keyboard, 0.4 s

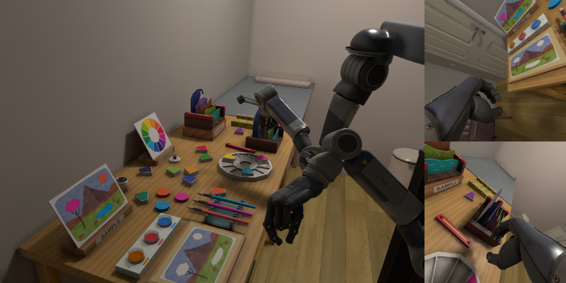R 236 513 1254, 2 100 6, 35 -7 94, 31, tips 15 24 125, 24 70 125, 6 70 125, -10 40 66, -21 39 60. L 171 467 552, -3 92 -39, 98 10 16, 12, tips 15 -33 125, 23 -60 126, 6 -61 125, -10 -40 66, -22 -39 60. Base. Camera 621, 1 41 91, 100 -4 0

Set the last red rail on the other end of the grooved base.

R> a9 r12 w6 k1 q16 z2
